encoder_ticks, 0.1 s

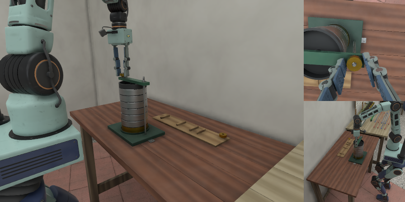R joints -32 9 -3 105 0 65 -169, 402 208 270, 1 0 -100, -31 95 0, 37. Torso joints 320. Base. Camera -24 -561 373, 59 76 -27, 79 -62 -2
1681,2154,2011,3246,2050,2789,123,37,320,0,0,2048

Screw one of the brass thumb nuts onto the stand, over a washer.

1681,2154,2011,3246,2050,2789,122,0,320,0,0,2048
